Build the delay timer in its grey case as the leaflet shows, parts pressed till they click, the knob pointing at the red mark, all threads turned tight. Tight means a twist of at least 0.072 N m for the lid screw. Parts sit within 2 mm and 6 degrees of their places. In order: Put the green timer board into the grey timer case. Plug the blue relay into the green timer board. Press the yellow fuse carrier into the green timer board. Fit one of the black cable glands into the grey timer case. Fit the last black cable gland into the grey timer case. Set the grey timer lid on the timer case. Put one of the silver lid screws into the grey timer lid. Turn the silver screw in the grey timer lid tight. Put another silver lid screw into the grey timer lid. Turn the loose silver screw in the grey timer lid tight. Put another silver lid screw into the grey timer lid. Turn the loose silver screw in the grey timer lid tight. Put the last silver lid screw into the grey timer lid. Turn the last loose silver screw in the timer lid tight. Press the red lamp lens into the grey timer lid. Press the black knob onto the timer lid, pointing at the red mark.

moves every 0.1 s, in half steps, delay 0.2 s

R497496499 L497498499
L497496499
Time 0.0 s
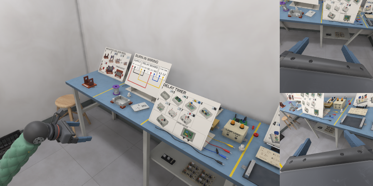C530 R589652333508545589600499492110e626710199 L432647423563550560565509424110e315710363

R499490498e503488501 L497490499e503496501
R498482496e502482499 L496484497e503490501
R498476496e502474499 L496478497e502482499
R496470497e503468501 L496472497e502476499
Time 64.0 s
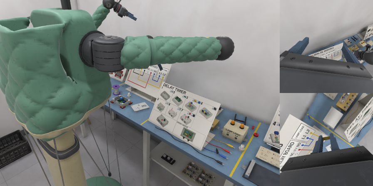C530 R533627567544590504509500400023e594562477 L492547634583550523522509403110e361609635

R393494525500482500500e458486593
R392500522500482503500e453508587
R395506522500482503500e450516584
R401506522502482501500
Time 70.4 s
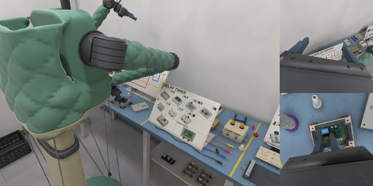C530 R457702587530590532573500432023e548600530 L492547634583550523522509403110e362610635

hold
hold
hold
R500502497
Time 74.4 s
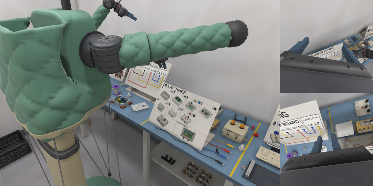C530 R549627569535586537573500431029e600543450 L492548634583550523522509403110e361610635

R609498473e508508424
R607498475e503508436
R609498476501500498500e502506440
R610498477e501506445
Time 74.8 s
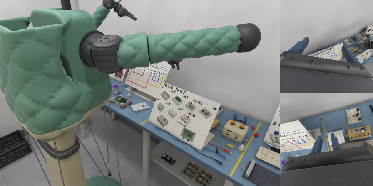C530 R572626564536585538572500431029e602543433 L492548633583550523522509403110e361610635

R609496476e500506449
R607496475501500498500e499510456
R607496475503500497500e498508463
R603502476e498508472
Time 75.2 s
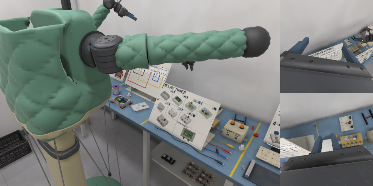C530 R595626559536585538572500431029e602544419 L493548633583550523522509403110e361610635

R599508478e499510483
R595516480501502498500e501514487
R585526482e501518498
R577538482503500497500e502520507
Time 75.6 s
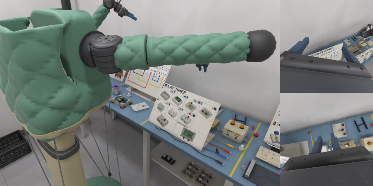C530 R617629555537584539572500431029e601545412 L493547633583550523522509403110e361610635

R567546484
R560556486
R553568488501502498500
R546580490503502497500e505534531
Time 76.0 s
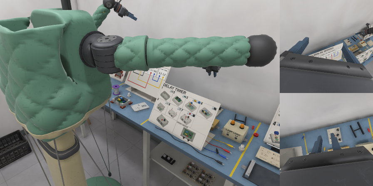C530 R633639552538583540572500431029e601550410 L493547633583550523522509403110e361610635

R538588490e507538538
R534594492e505546539 Le508504497
R531600492501500498500e504550546
R528606493503500497500e503554551
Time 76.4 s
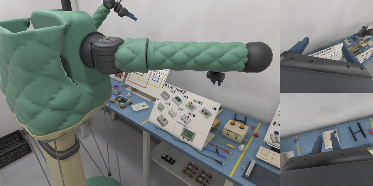C530 R642658550539583540572500430029e602557414 L493547633583550523522509403110e361610635

R527598494
R525594493
R522584493501500498500
R518564495e499540544
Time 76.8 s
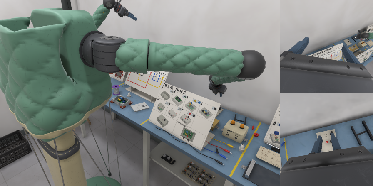C530 R649680549540582541572500430029e602568420 L493548633583550523522509403110e361610635

R511546496e498530538
R507530498501500498500e498524533
R504522495e497522524
R501510498e499514526
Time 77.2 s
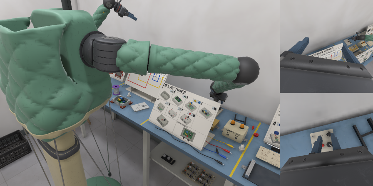C530 R652692548540581542572500430029e601574424 L493548633583550523522509403110e361610635

hold
hold
hold
hold
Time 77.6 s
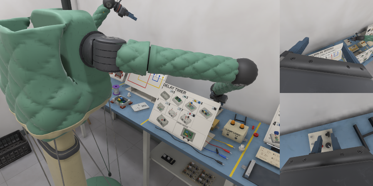C530 R653693548541581542572500430029e601575424 L493548633583550523522509403110e361610635

hold
R496498499
R494496500
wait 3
R498504499
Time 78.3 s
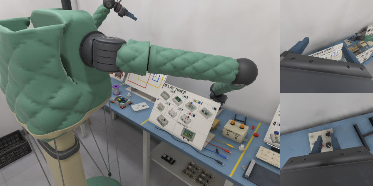C530 R652693548541581542572500430029e601575424 L493548633583550523522509403110e361610635

R501510498
hold
hold
hold
hold
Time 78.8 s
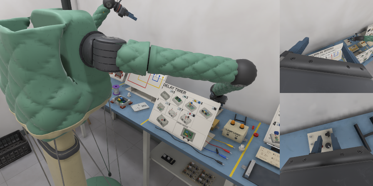C530 R653695548540581542572500430029e601576425 L493548633583550523522509403110e361610635

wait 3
R502508504500502500500
R506518508500504500500
R511528512500504500500
R514530512500504500500e495526551
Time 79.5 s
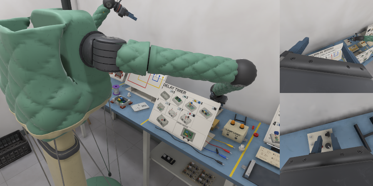C530 R653696549541581542571500430029e601578427 L493547633583550523522509403110e361610635

R509528511e495524549
R503524505e496522544
R500520500
R499510502
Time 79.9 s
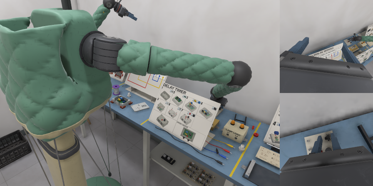C530 R656703551541581541569501428029e600581433 L493548633583550523522509403110e361610635

R498504499
hold
hold
R498498499500502500471
